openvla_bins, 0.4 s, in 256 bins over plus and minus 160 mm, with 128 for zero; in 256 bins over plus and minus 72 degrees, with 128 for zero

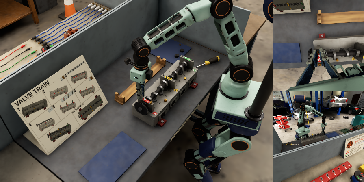R 21 17 1335, 1 70 72, 44 -65 62, 9. Base. Camera 1140, 0 -70 -72

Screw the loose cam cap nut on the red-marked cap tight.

128 128 128 128 150 150 1 128 128 128
